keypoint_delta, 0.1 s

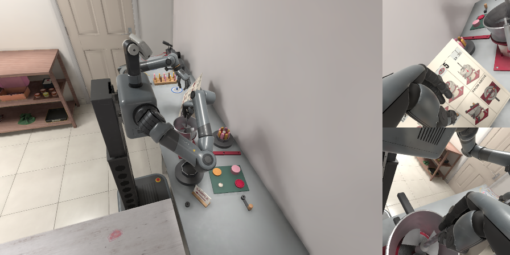R 36 759 913, -6 100 1, -72 -5 69, 2, tips 16 37 123, 24 55 125, 6 55 124, -13 50 121. L -3 777 1275, 0 100 -1, -91 0 42, 22, tips 17 -28 123, 25 -66 125, 6 -66 124, -14 -66 121. Base. Camera 1023, 6 68 73, 100 -8 0

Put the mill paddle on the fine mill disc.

R499504501497500502503500496t504517494i499487495m500495497r500500500 L500500500t500500500i500500500m500499500r500500500 B500500500
